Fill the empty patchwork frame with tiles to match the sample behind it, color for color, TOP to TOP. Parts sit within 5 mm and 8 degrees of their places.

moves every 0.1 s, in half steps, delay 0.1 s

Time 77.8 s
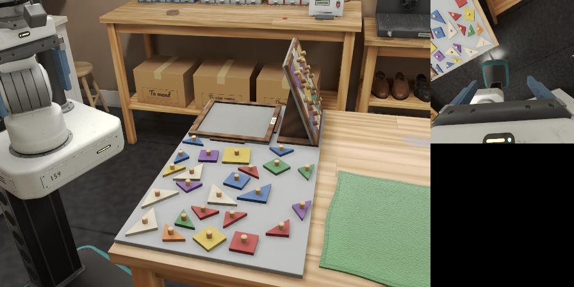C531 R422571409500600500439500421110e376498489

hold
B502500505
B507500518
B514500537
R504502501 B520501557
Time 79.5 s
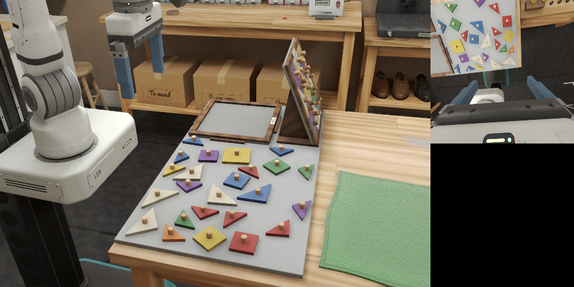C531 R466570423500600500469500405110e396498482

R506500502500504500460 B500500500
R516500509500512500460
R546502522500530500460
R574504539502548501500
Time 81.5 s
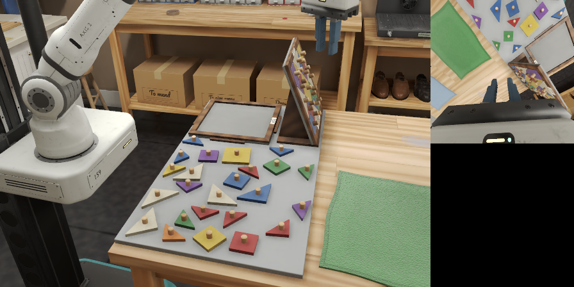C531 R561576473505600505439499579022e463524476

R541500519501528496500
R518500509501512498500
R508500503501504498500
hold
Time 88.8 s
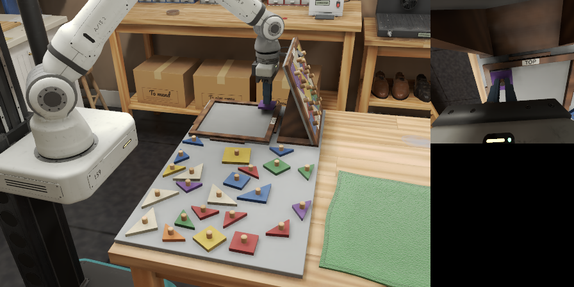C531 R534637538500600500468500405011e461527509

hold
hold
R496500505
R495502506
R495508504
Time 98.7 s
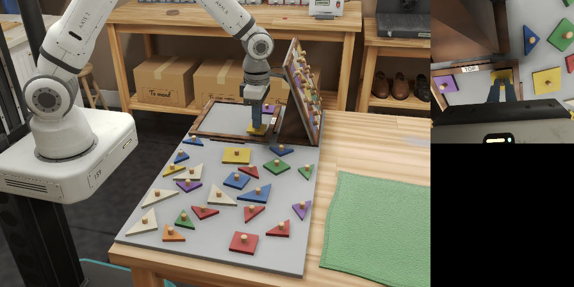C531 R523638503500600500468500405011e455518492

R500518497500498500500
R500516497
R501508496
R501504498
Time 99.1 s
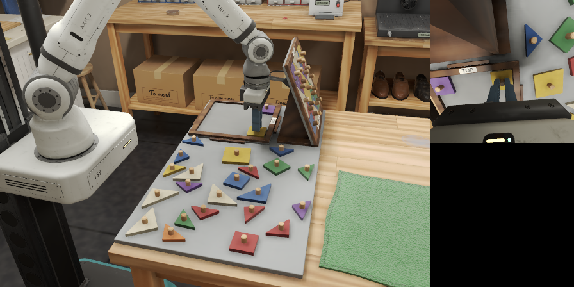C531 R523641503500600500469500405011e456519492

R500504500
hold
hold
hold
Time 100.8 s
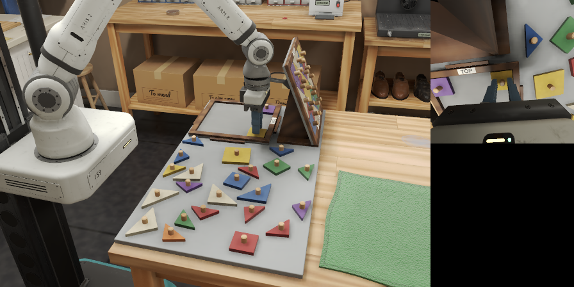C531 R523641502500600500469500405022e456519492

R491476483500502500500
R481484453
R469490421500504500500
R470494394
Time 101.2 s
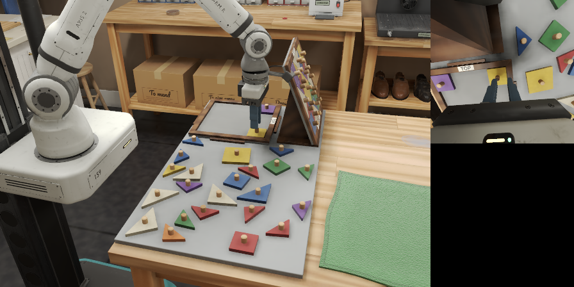C531 R521636498500600500468500405022e452515489

R484498382500504500500
R520504385499506502500
R552508396499506502500
R567512428
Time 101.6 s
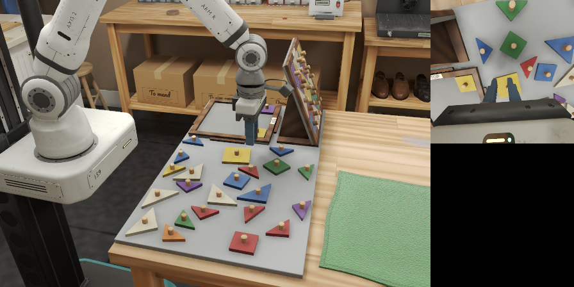C531 R519635474500600501465501406022e450514478

R563514457498502499500
R543510480498502499500
R522506491
R508506499
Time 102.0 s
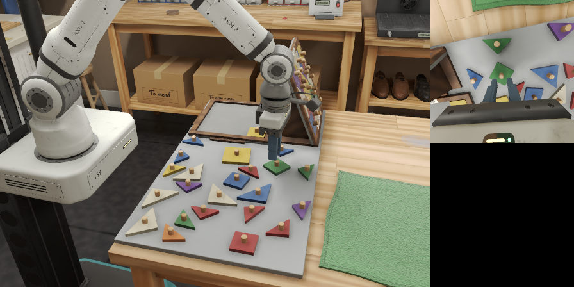C531 R532638463500600500463500407022e459521473

R502508501
hold
R500502500
hold
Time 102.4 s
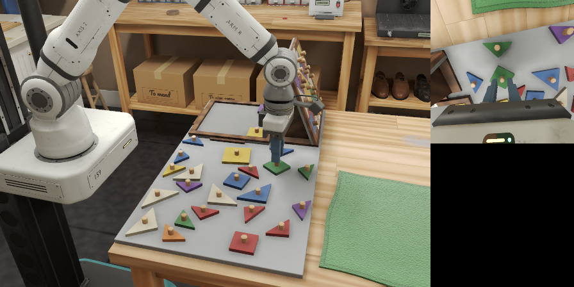C531 R533639463500600500463500407022e460523473

hold
R499510502
R499518502
R499520502
R500514500
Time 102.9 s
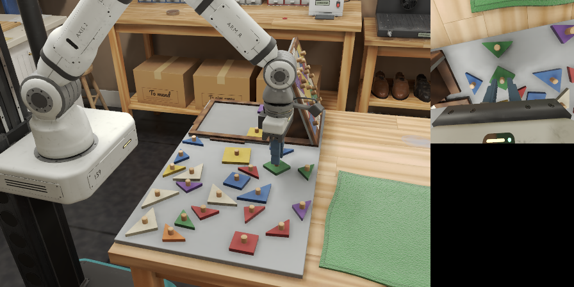C531 R533641463500600500463500407022e461523473

R500508500
hold
hold
R499498502500500500478
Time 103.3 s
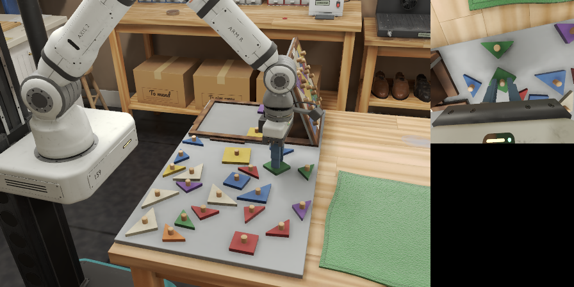C531 R533644463500600500463500407022e462524472

hold
hold
hold
hold
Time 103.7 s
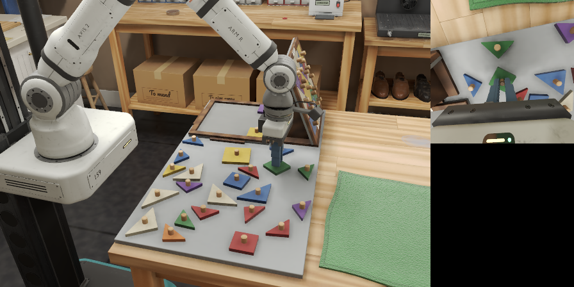C531 R533643463500600500463500407011e462524473

hold
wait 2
R500478500
R498458499
R493450502500498500500
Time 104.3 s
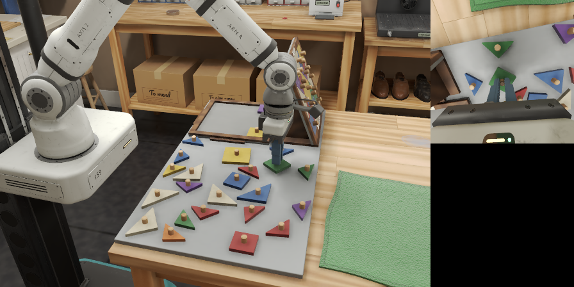C531 R533640463500600500463500407011e461523473

R484454508500496500500
R460468522500488500500
R435480539500478500500
R416490554500472500500
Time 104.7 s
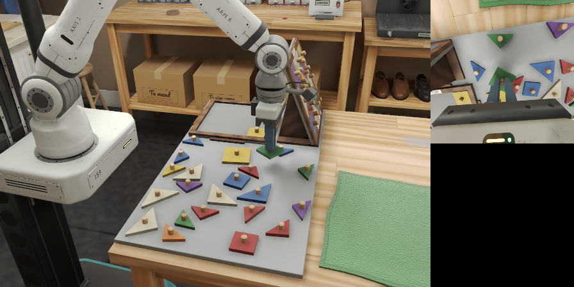C531 R526632466500600500469500405011e454518475

R409496566499468502500
R410498575500468503500
R414498580502468501500
R422500586502468501500
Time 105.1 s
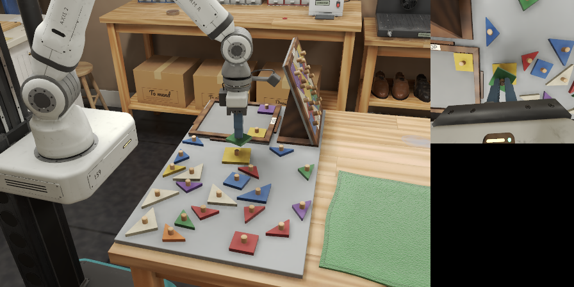C531 R507631481500600500492500400011e442509481

R428502591502466501500
R439506597502466501500
R448510598500470500500
R463514585500474500500
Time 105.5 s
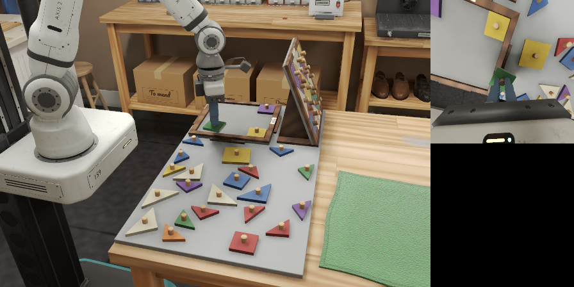C531 R492632500500600500516500401011e432505488

R475516566502480501500
R487512540502488501500
R495510519
R500512507
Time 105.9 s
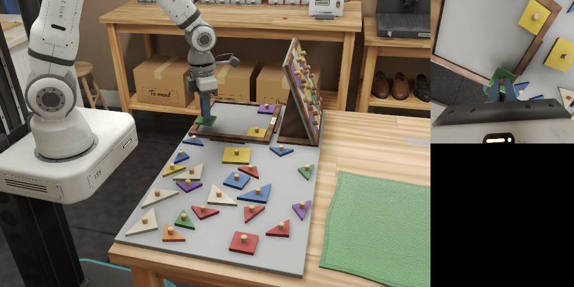C531 R487635512500600500529500404011e431505494

R500516503
R500514500
R500508500
hold
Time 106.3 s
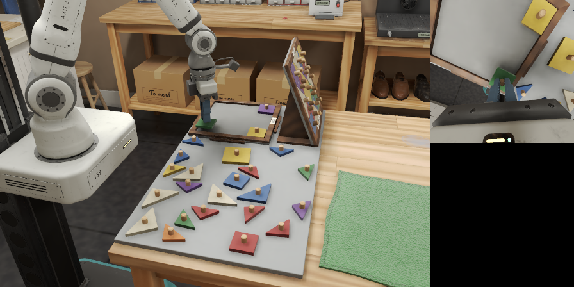C531 R487638513500600500529500404011e433506495

hold
hold
R501504498500498500500
R502508497
R501512498
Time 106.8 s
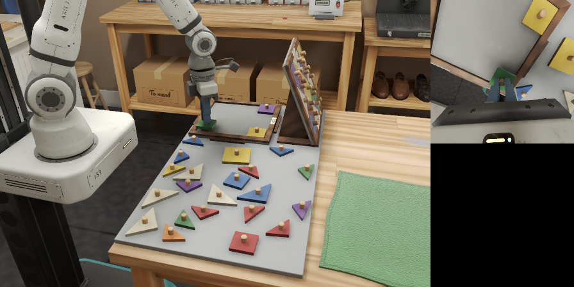C531 R487639513500600500529500404011e434506495

R500512500
R498510499
R497508498
hold
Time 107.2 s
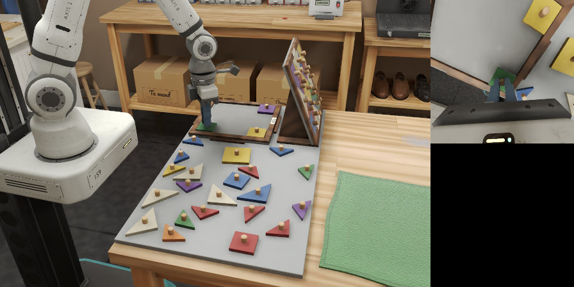C531 R488641512500600500529500404011e436507496

R498504499
hold
hold
R500500500500500500511
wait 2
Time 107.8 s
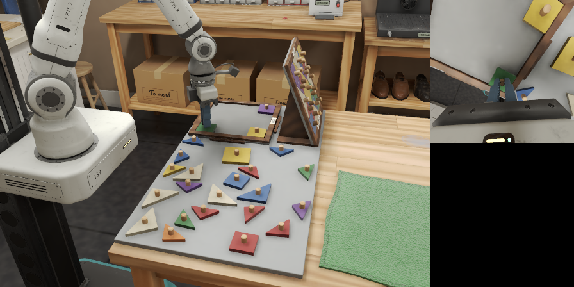C531 R487642512500600500529500404011e436507496

hold
R500500500
hold
hold
R500486500
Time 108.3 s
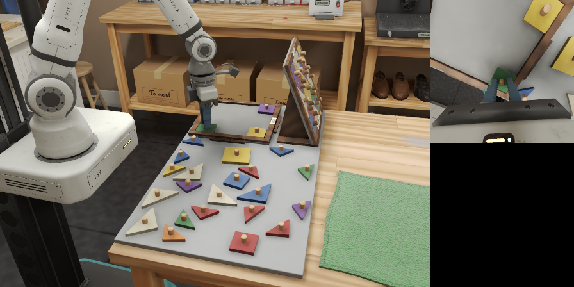C531 R487642512500600500529500404022e436507496

R501472498
R502470494
R502478484
R513486457
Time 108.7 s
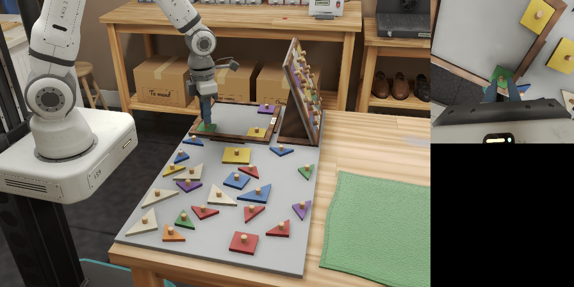C531 R488637511500600500530500404022e433506495

R521490430
R529496409
R532498399500498500500
R531500393
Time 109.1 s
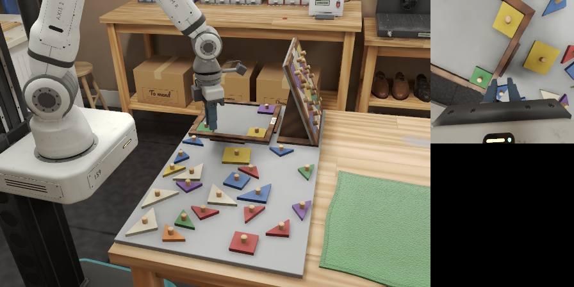C531 R493635496500600501530501404022e433505489

R533500391
R533500391
R534502393497498500500
R533504394
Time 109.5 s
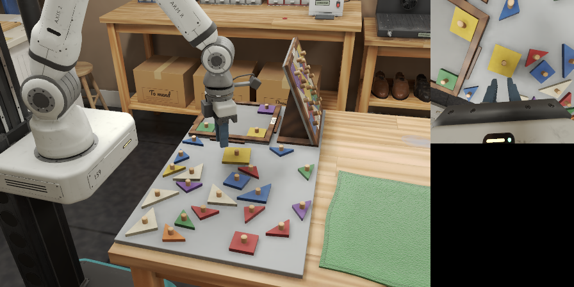C531 R500635473500600501530501405022e437507479

R531508397
R526510414
R520512435
R512510461
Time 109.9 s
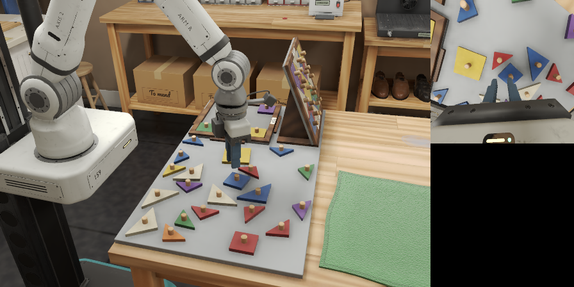C531 R506637453500600501531501405022e443511470

R506506482
R502506494
R500508500
R500508500
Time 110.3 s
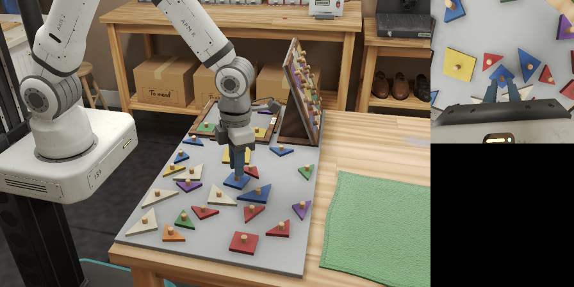C531 R507639449500600500531500405022e446513467

hold
hold
hold
R499508502
R499518502
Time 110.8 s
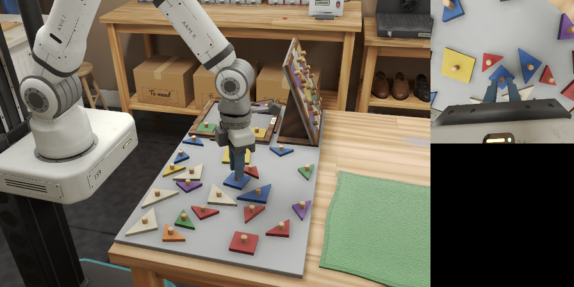C531 R508640449500600500531500405022e446513467

R499520502
R500514500
R500508500
hold
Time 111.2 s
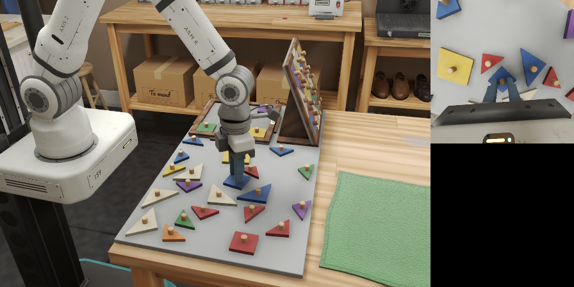C531 R507643449500600500531500405022e448515467

hold
R500498500500500500478
hold
hold
hold
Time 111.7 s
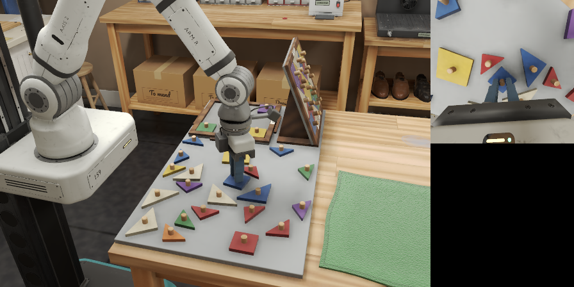C531 R507644449500600500531500405012e449515466

hold
hold
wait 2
R500478500
R499458502
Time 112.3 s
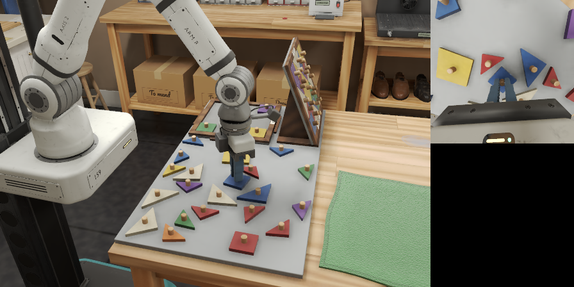C531 R507643449500600500531500405011e449515466

R497450508500498500500
R498454519
R496468548500496500500
R492480580500494500500
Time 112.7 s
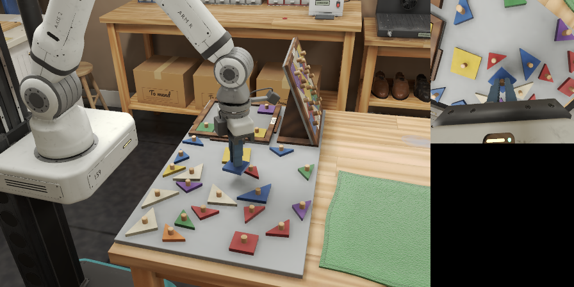C531 R507633452500600500532500405011e443511469

R491490604500494500500
R490498618502492501500
R489500623502492501500
R489500623503492500500
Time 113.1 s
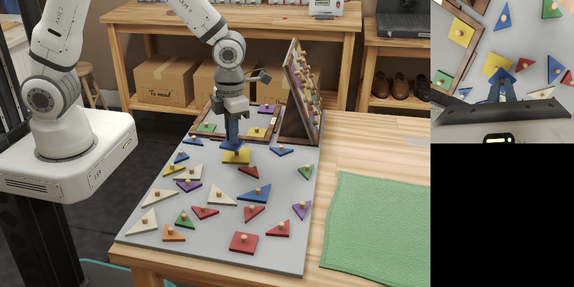C531 R505632475500600499537500407011e439508478

R489500623501492498500
R489500623500492500500
R489500623502492501500
R489500623503492500500
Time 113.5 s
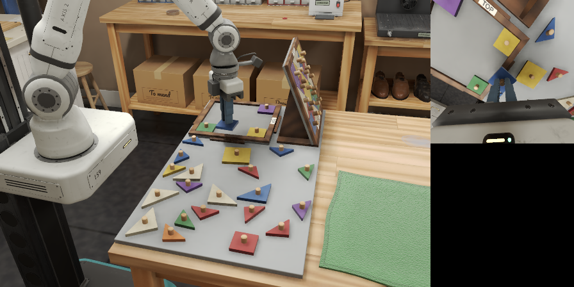C531 R502631501500600499542499409011e437507489

R489500623503490500500
R488500624502490501500
R489506623502492501500
R491512617502492501500
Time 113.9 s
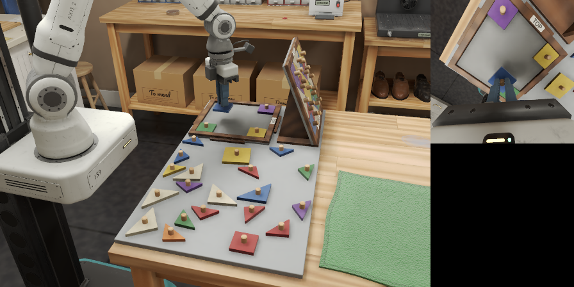C531 R499632528500600499548499413011e437508499

R493516598503494500500
R495518576501496498500
R496514545
R499510522502498501500
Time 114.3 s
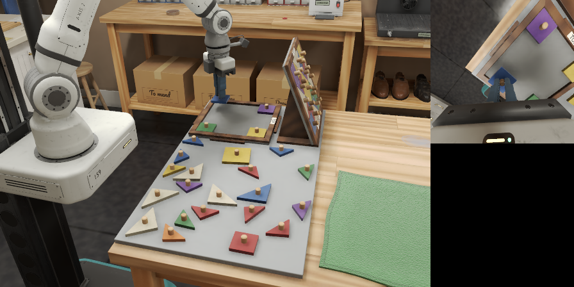C531 R498635547500600499552499414011e440512510

R500512507
R500516503
R500514500
R500508500
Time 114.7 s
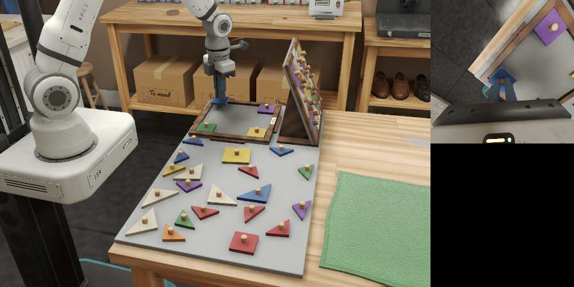C531 R497638548500600500552500415011e441514512

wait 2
R500500500
hold
R500502500
R498510499
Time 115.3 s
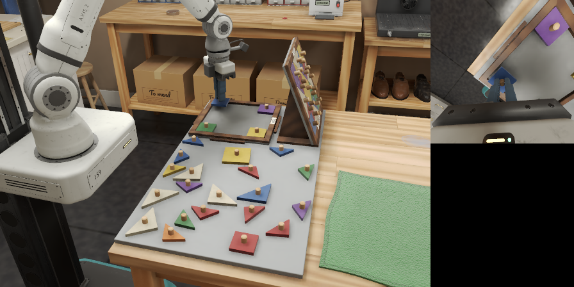C531 R498639548500600500552500415011e442514512

R498516499
R499514502
R499508502
R499506502
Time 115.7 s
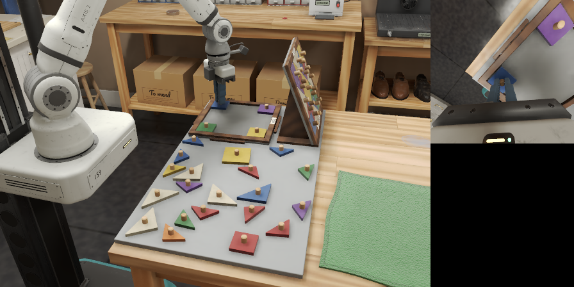C531 R497641548500600500552500415011e443515513

hold
R500502500
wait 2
R500500500500500500511
hold
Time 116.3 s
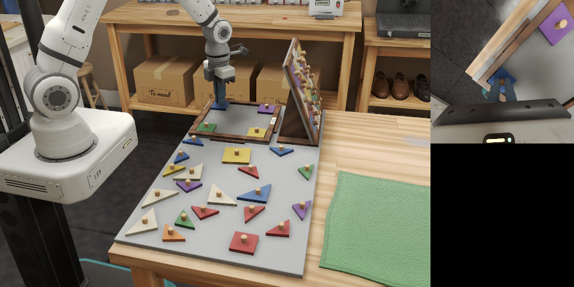C531 R497642549500600500552500415011e444516514

hold
hold
hold
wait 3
R500486500
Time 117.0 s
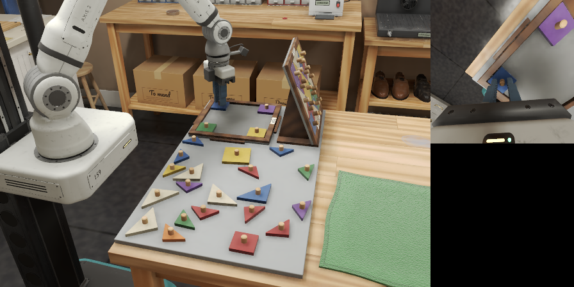C531 R497642549500600500552500415022e444516514

R498472499
R498470493
R499476482
R500484450501500498500
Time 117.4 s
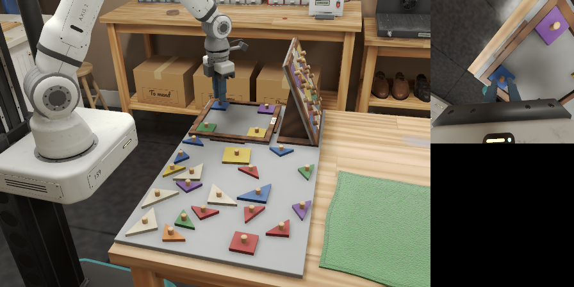C531 R497638548500600500552500415022e441514512

R499490419501500496500
R499494393501500496500
R500498382502500497500
R499500376504498495500
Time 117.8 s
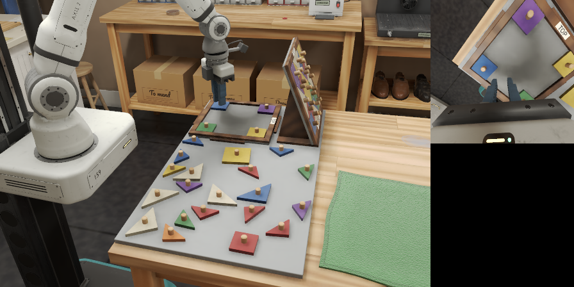C531 R497635532502600501553500415022e438509503

R498500375502498494500
R496498376501500496500
R498498375501500496500
R499500373501500496500
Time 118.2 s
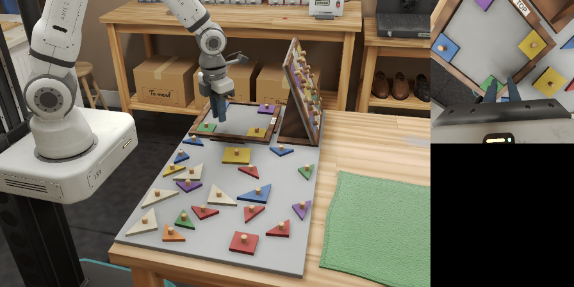C531 R497635506505600504553501415022e435506491

R498500375501498496500
R499500376501498496500
R499500373501500496500
R499500373501500496500
